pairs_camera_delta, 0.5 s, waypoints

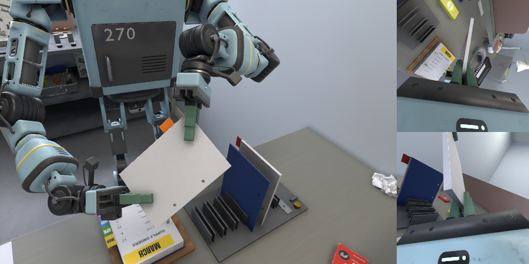R -107 144 547, 96 -9 -26, -27 -11 -96, 7. L -17 8 537, -9 99 -9, -27 -11 -96, 7. Base. Camera 1385, 7 -79 -61

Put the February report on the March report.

R: position x=+0 y=+0 z=+0 rotation rx=+0.1 ry=+0.3 rz=-0.9 grip=-7 | L: position x=+0 y=+0 z=+0 rotation rx=+0.1 ry=+0.1 rz=-0.1 grip=+37 | base forward=+0 left=+0 turn_left=+0.0
